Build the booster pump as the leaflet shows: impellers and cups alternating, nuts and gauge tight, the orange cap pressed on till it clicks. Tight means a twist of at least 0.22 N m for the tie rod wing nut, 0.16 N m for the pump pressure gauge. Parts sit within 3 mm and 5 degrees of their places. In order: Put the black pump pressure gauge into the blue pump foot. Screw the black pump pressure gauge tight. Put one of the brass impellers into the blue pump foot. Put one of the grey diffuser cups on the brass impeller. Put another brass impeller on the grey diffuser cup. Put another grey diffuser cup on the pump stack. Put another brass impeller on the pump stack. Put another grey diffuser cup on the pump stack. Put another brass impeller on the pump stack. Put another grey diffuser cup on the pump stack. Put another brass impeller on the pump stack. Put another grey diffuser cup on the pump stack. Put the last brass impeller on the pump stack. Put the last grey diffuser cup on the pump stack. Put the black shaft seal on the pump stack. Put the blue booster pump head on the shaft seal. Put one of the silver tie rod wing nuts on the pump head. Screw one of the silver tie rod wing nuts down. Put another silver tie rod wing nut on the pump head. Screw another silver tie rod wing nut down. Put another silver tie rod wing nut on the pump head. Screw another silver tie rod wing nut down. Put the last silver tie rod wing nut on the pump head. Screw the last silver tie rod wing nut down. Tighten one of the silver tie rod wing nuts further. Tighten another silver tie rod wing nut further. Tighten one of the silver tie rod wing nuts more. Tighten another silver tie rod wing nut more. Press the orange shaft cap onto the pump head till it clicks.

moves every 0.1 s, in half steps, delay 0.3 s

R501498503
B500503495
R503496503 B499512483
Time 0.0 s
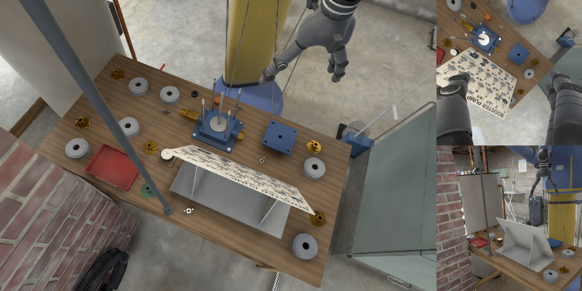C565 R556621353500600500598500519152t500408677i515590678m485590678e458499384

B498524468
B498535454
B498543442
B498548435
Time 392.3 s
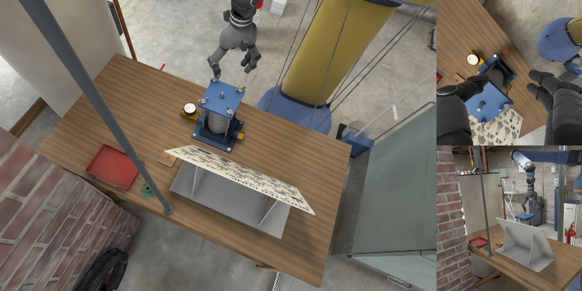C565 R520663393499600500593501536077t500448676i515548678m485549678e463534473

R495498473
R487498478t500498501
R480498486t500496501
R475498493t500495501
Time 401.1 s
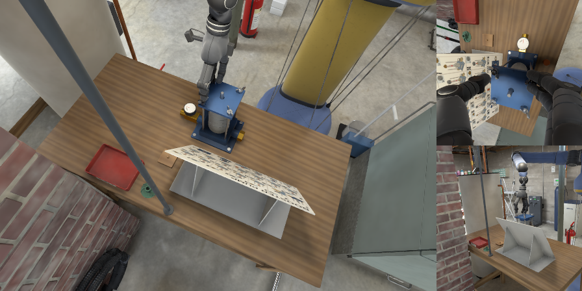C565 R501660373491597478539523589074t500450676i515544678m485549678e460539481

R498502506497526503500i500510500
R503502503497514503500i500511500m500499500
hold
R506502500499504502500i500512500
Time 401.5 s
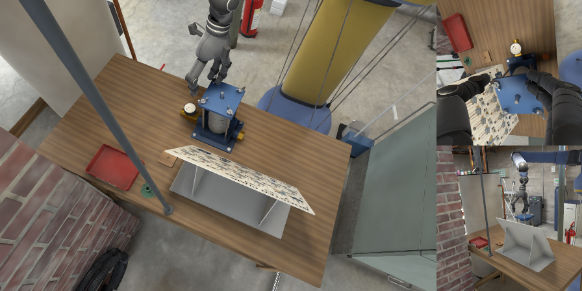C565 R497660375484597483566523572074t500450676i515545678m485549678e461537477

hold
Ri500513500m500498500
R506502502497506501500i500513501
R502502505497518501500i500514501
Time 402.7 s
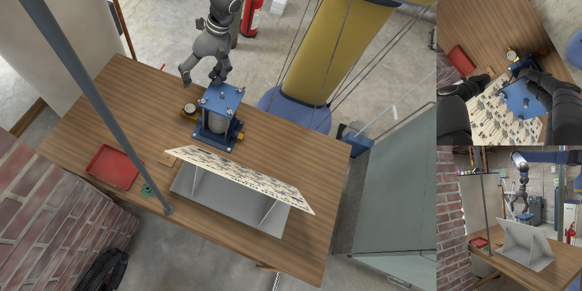C565 R495660379479597490588523542074t500450676i515545678m485549678e462536473

R504502512499538502500i500520500e504498482
R506502513499538502500i500521500
R507502511499538502500m500496500
R508502512499538502500i500522500e506490479
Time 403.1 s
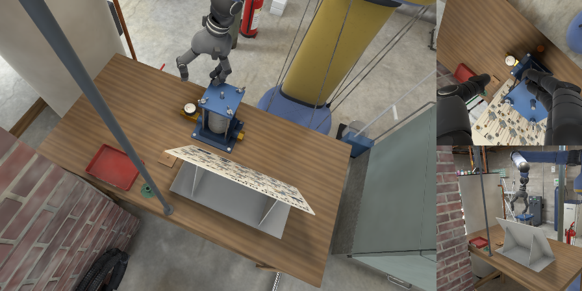C565 R494660381477597496596523518074t500450676i515545678m485549678e463537470

R509502510501534503500i500523500e511472470
R509502504501522503500i500524499e508482478
Ri500525499
R507502498i500526499
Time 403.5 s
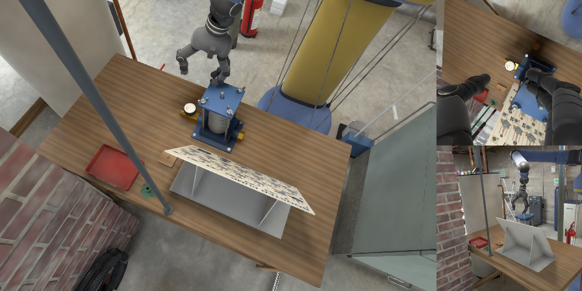C565 R494660385477597502597523490074t500450676i515545678m485549678e464532466

hold
R508502497499502504500i500527499
R508502495499496504500i500528498
R507502492499486502500
R509502486499470502500i500529498
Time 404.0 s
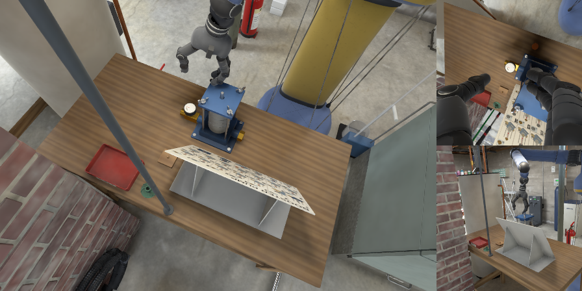C565 R494660385477597503596523487074t500450676i515545678m485549678e464532466

R510502480499458502500
R511502476499446502500e498502512
R512500475499438502500e495502519
R512492479497442503500i500506499m500502500e494502528
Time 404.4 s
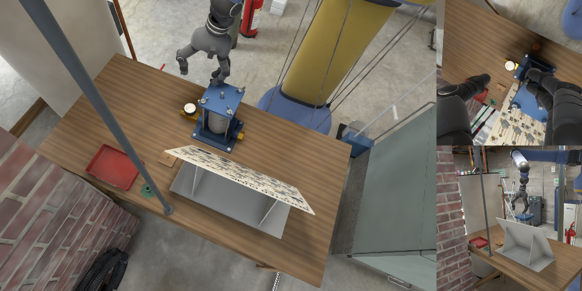C565 R494660384477597500597523501075t500450676i515549678m485547678e464532468

R509484486497452501500i500490501m500503500e492506533
R507476492497466501500i500479502m500503500e492504531
R508468490497476501500i500480501e496496522
R513468482500474500500i500487500e502490505
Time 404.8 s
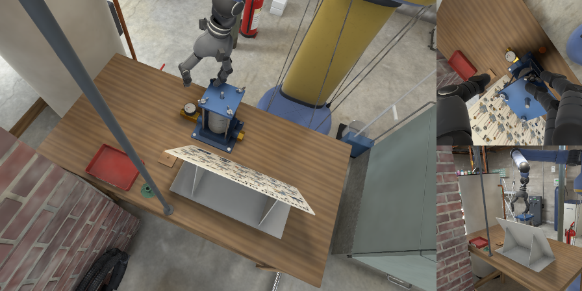C565 R496660378478597490587524542086t500450676i515573677m485545678e463532470

R521474467500468500500i500494500m500501500
R531482452500454500500i500497500
R540488438500440500500
R546494434501432498500e508496467
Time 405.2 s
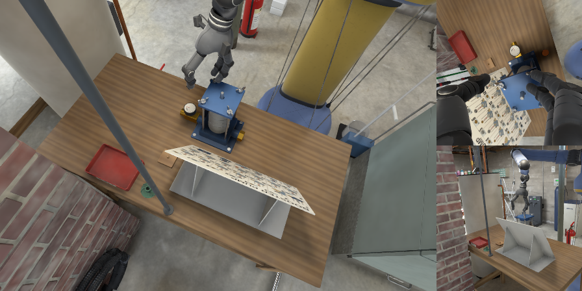C565 R497655375481597485575524562077t500450676i515551678m485548678e463530473

R549498433501426498500
R553498432498422499500
R554500437498424499500e511500459
R551500444498430499500
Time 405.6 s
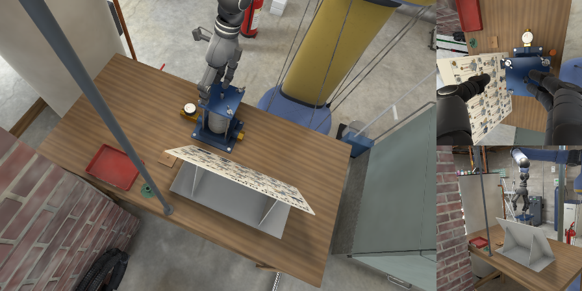C565 R505653362489597479543523587076t500450676i515549678m485548678e465528467

R545504455496440499500
R531514469497458497500
R519522484499476497500
R507524494498494499500
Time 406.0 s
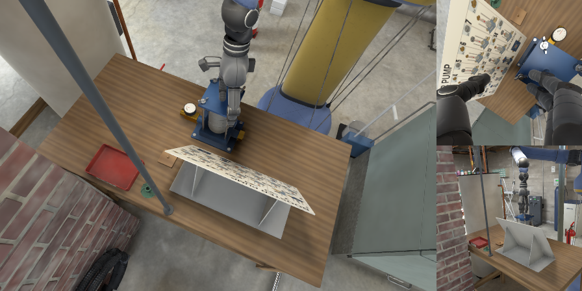C565 R518653346503597477483523596076t500450676i515549678m485548678e469527454

R500522500500512500500
R493516502500528500500
R489508500500540500500e500510496
R485504501500552500500e500508494
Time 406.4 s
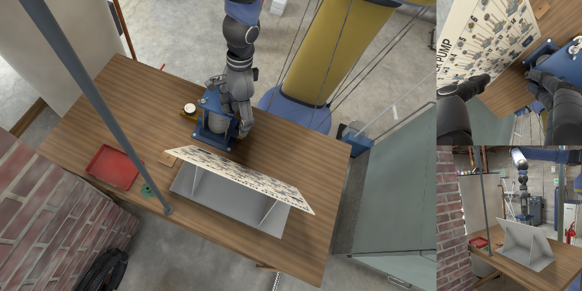C565 R521658343508597477469524592076t500450676i515549678m485548678e469529451

R483504500499558502500e501510492
R484502503497560501500i500504501e504508489
R485502507497562501500i500505501
R484502509497562501500i500506501
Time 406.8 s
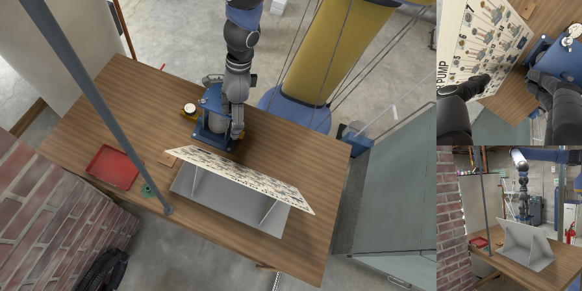C565 R517660343501597477497523597074t500450676i515545677m485548678e469531450

R488502510499560502500i500507501
R489502511499556502500i500508501
R492502510497548501500e506504483
R497502507497534503500i500510500e506502485
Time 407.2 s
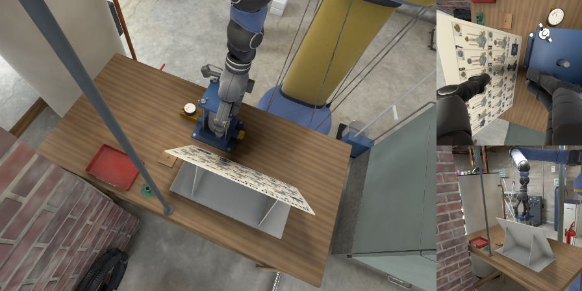C565 R512660344491597478539523589074t500450676i515545678m485550678e470531448

R500504504499522504500i500511500m500497500
R504504501499512502500i500512500
Ri500514500m500496501
Ri500515500
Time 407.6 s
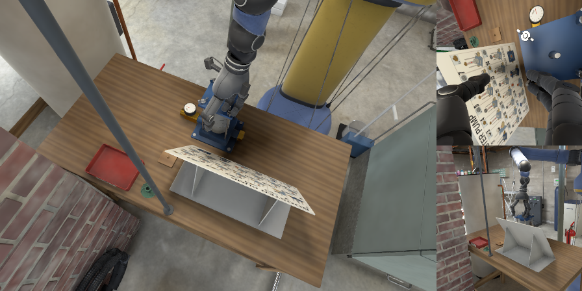C565 R509660346485597482565524572075t500450676i515544678m485551678e471531445

Ri500516500m500495501
R507504503497508503500i500516500m500494500
R504504506497520503500i500517500
R501504509499532502500i500518500m500493500
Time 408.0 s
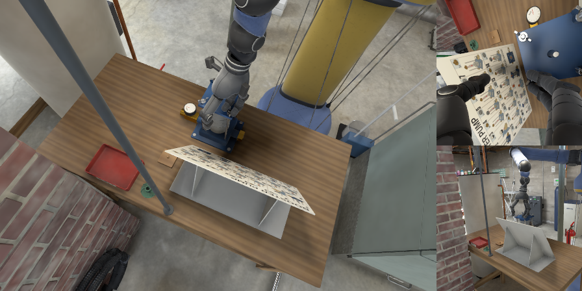C565 R509660346484597483568523570075t500450676i515544678m485551678e472531444

R501504509499536502500i500519500
R500504511499538504500i500520500m500493500
R502504511499538504500i500521500m500492500
R502504511499538504500i500522500
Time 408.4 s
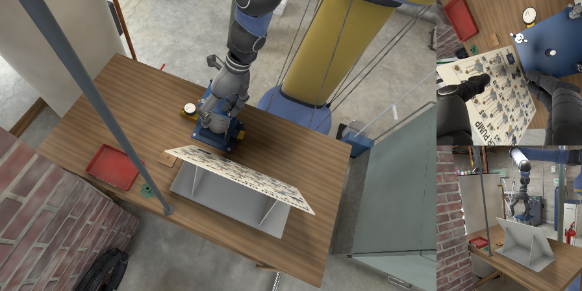C565 R508660347482597485575523562075t500450676i515544678m485551678e472532443

R502504511499538504500i500523500e506504485
R504504512499538502500i500524499e509500482
R504504512499538502500i500525499m500491500e506508485
R506504513499538504500i500526499e506510483
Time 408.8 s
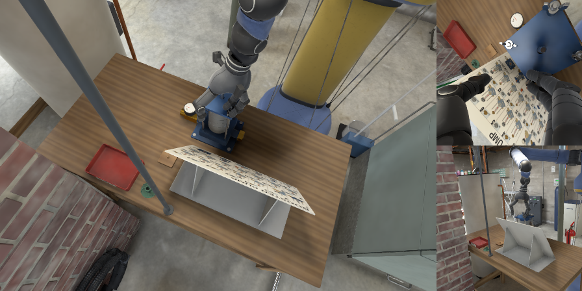C565 R506660349479597491588523541074t500450676i515544678m485550678e473533441

R508504512499538504500i500527499e510502480
R508504512499538504500e513492477
R508504512500538504500i500529499e516482474
R509504510501538503500i500530498e513492477
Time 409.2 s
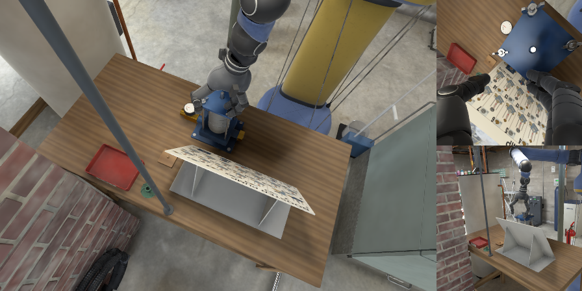C565 R505660352477597496596523517074t500450676i515544678m485549678e474532439

R511504511501538503500i500531498e510504480
R511504511500534504500i500532498e506508483
R509504505500522504500i500533498m500494501e506508485
Ri500534498
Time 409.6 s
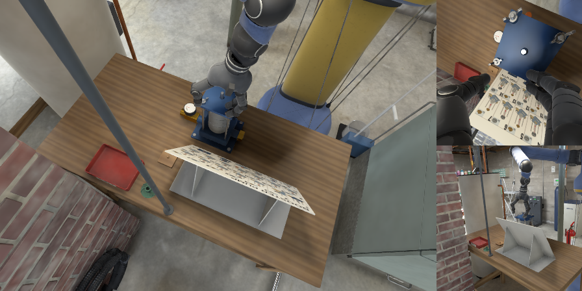C565 R505660355477597502597523492073t500450676i515544678m485548678e476529436

R509504499i500534497
Ri500535497m500494500
R510506497
R511506493501496503500i500536496
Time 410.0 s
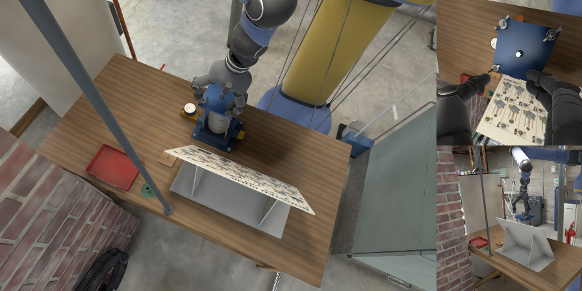C565 R505660357477597505595524478074t500450676i515544678m485548679e476529435

R511506489499486502500i500537496
R512508485499470502500
R514510480499456502500i500538496
R516510474499444504500i500538495e500500500
R517508472499438504500m500500499e503496499
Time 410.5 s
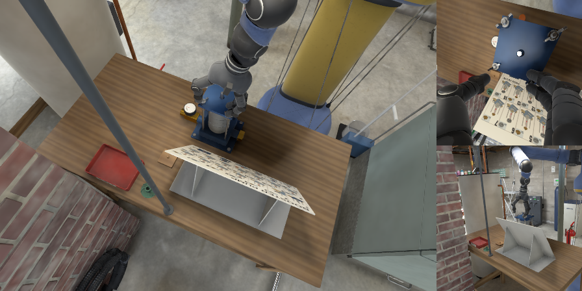C565 R505660356477597504596523484073t500450676i515545678m485547678e476529436

R519502473499444504500m500503500
R512492481498452506500i500515498m500505500
R504480491497466503500i500491502m500505500
R497468501497482501500i500473504
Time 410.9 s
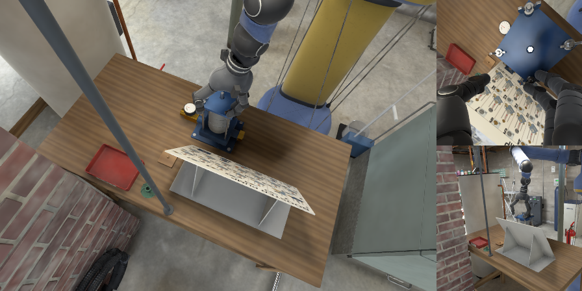C565 R507661351478597495594523525082t500450676i515567677m485542678e476528437

R485466511497496501500i500471503
R471472519497508501500i500480501
R451482527500516500500e483498539
R439492532500520500500e482502542
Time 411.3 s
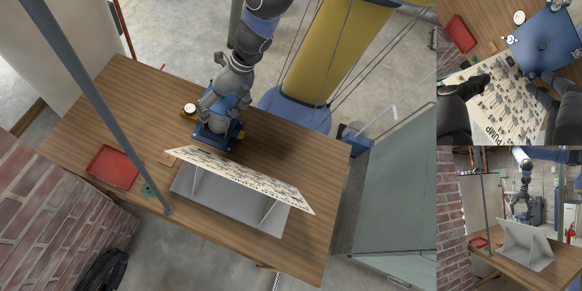C565 R508658347479597488584524549085t500450676i515569677m485547678e475526440

R435498535500520500500e481508544
R443504532500518500500
R461512524502514501500
R477520517501510503500
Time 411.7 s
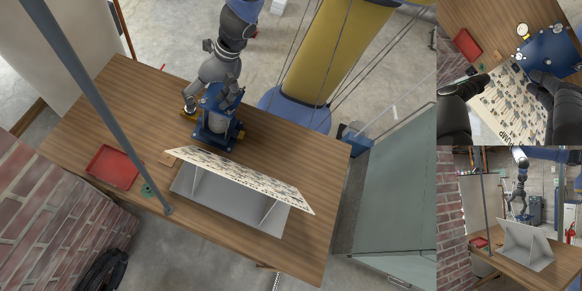C565 R497654353478597489588525540076t500450676i515550678m485548678e471525449

R491522507499508502500
R500522506500514500500
R503518510500526500500
R501518513499538502500i500502501
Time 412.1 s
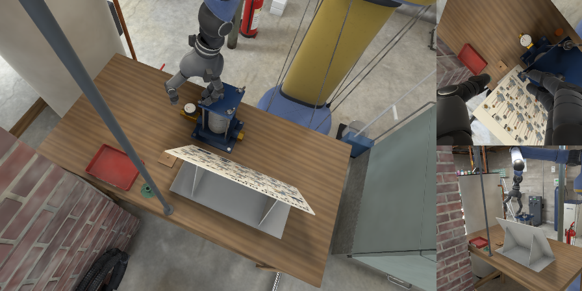C565 R487658359477597492592525530076t500450676i515549678m485548678e468528455

R499516519499550502500i500504502e506510479
R500514522499558502500i500507503
R502512524500562504500i500509503
R503512525502562505500i500511504
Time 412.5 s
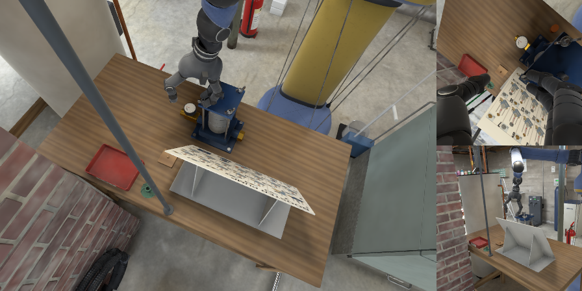C565 R487660361477597497596523513073t500450676i515543676m485548678e469530453

R507512526502562505500i500512504
R510512525502560507500i500514504e513492471
R512512524502554505500i500515504e516480468
R513512522504546506500i500517504e513494471
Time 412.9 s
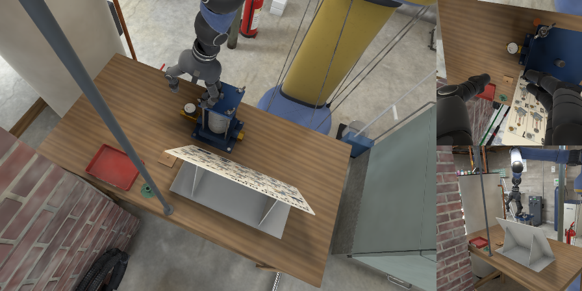C565 R487660365479598507593522470072t500450676i515542676m485548678e469531450

R510514519504532506500i500518503
R508514514505518504500i500519503
R507514511i500521503
Ri500522502
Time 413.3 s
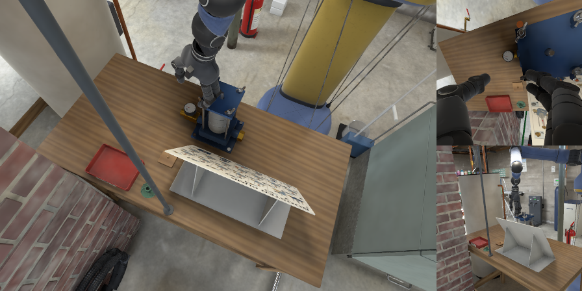C565 R489660368483598515573522435072t500450676i515542677m485548678e471528448

Ri500523502
Ri500524502
R507518509505500504500i500525502
R511522517507510505500i500526501e514496469
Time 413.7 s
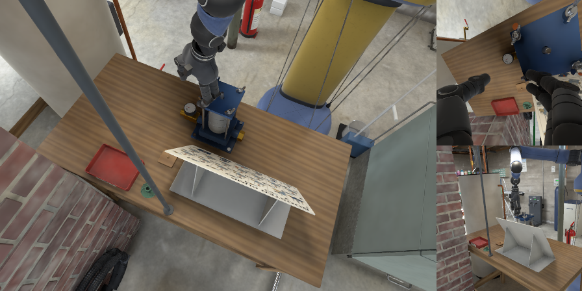C565 R489659369485598516566522429073t500450676i515543678m485548678e471528448

R512526524509522505500i500527501e519488462
R517526523509528505500i500528501e516500463
R519526522509530504500e509518471
R520526520509530504500i500528502
R521526519509532504500i500529502
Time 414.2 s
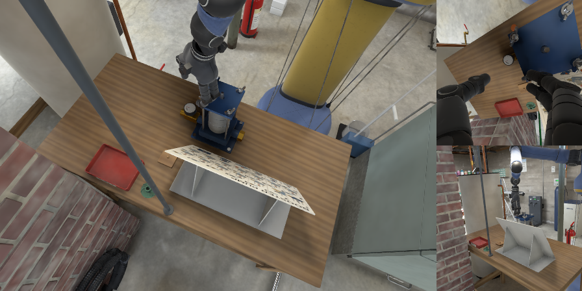C565 R490659370486597518559523422074t500450676i515545677m485548678e472525446

R520526516510532502500
R520518510510530502500i500513499
R520518510510532502500i500511500m500503502e509514469
R520518510510532502500i500508499e515498465
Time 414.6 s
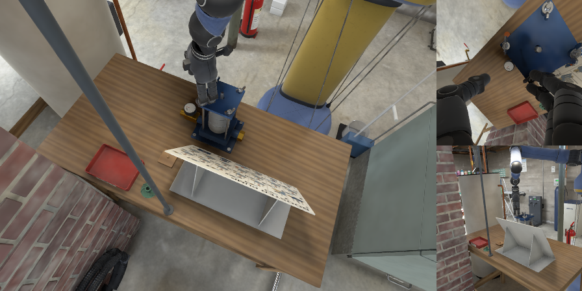C565 R492661373491597521537523410081t500450676i515560679m485546676e471527447

R521518508510532502500i500506500m500504503e515494467
R521518508511532500500i500503500e511506472
R521518508511532500500i500501500m500505503e507514477
R521518508509530499500i500499500m500506503
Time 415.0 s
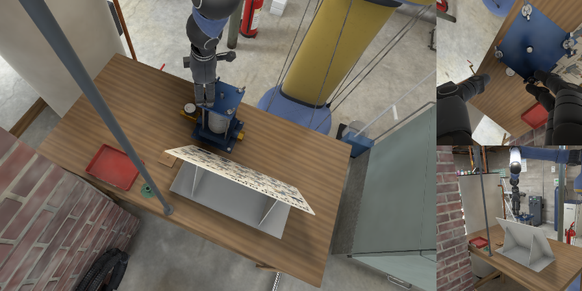C565 R495661374497597523513523403081t500450676i515560679m485546676e471527447

R516518508510516497500i500497499
Ri500495499m500507503
Ri500493499
Ri500493500m500508504
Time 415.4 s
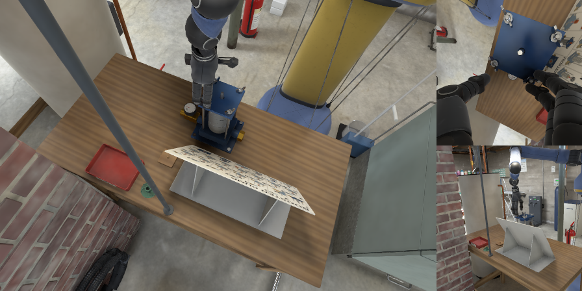C565 R498661374502597523488523403080t500450676i515559679m485546677e471527448

R510518508510502497500i500493500m500509504
R514518508508514495500i500493500m500510504
R519518507508524495500i500493499
R519520507508530495500i500493499m500511503
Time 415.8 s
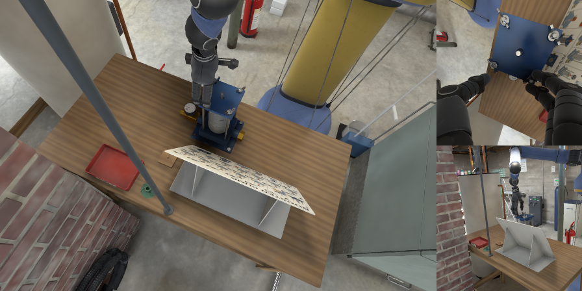C565 R498660373502597523485523404078t500450676i515555678m485546677e471528448

R519520505508532495500
R520520503509532493500i500497500m500511502
R518520503509532493500e499524491
R519520501509532493500i500500501e498522493
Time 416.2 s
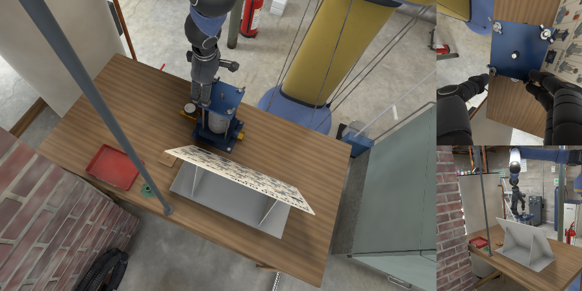C565 R500660373506597521468522408075t500450676i515548678m485547678e470530450

R516520502507530492500i500502501m500509502e498526495
R514520503507518492500i500504501
Ri500506501m500507502
Ri500507501
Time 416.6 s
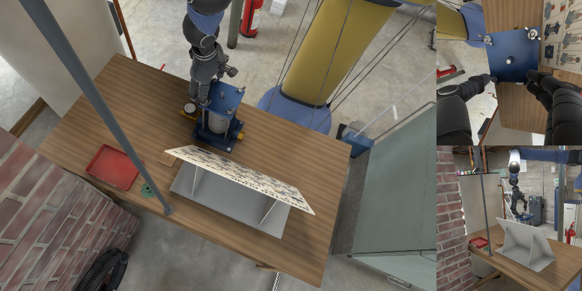C565 R502660372512597519446522419074t500450676i515543677m485550678e468532452

Ri500508501m500505501
R506520507507498492500i500509501
R503520508507492492500i500510501m500504501
R501520509507482492500i500511501
R496520511509466493500i500512501m500503501
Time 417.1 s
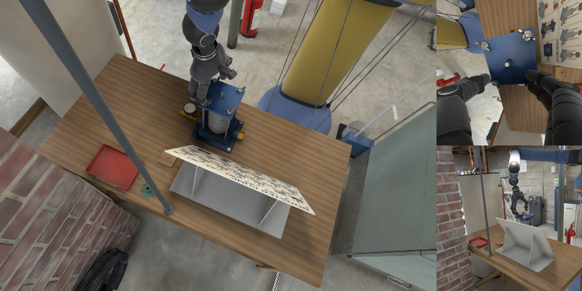C565 R503660372513598518440522423075t500450676i515543677m485551678e468533453

R491520512508452495500i500513502m500503502
R488518510508442495500i500513501m500503502e518490458
R485518511508434495500i500513501e521484455
R484516509510430495500i500513501
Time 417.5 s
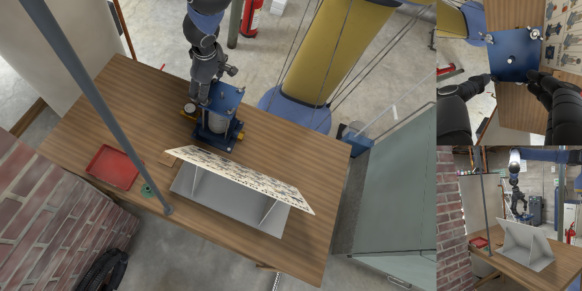C565 R502661373510597520455522413075t500450676i515545678m485550678e469532452

R485514507510432497500
R490506505510444497500m500508502
R494496504509456499500m500511502
R502482505507466498500i500500499e515480478
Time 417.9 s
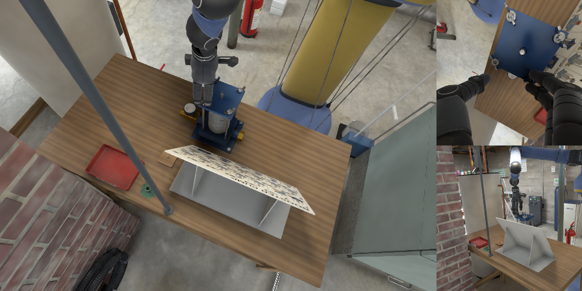C565 R496661374499597523500523403076t500450676i515552679m485545678e471527447

R509472504504470500500i500497499m500512500
R520470503503460499500i500494499
R533474504503442499500i500493500
R543482505501424498500i500493500m500504499e509478493
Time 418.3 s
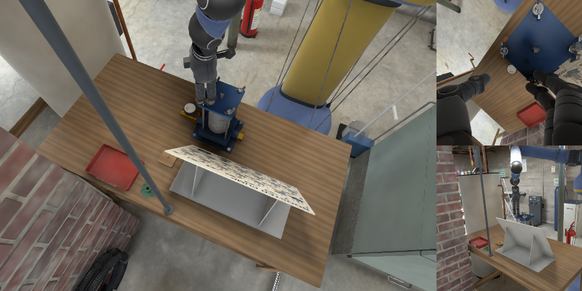C565 R493659374492597524528526407080t500450676i515558679m485548680e473523445

R563486509502406494500m500503498e508478497
R552490503501402496500m500499499e507482498
R542500497501406496500m500495499e503488503
R540504491501408498500m500495500e500492506
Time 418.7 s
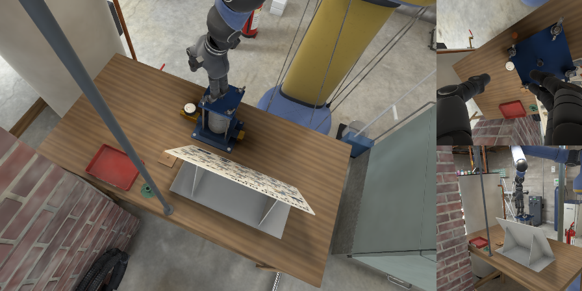C565 R498655374481596519564527428079t500450676i515550678m485554679e476517443

R544502491501412498500e493502512
R548504492500422500500e482530519
R545506494499434502500e477538521
R536512496500452500500e488524510
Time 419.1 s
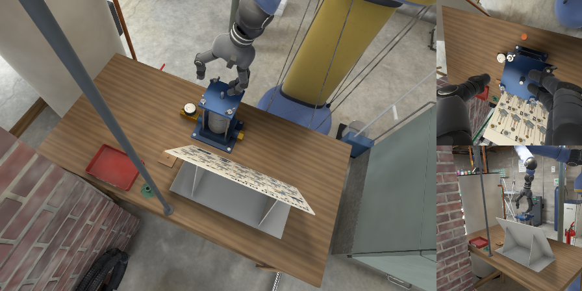C565 R508655373474596503596527489077t500450676i515549678m485550678e477512443

R524520498498474499500e492520503
R512524502498494499500
R504524506500510500500
R500518513500528500500
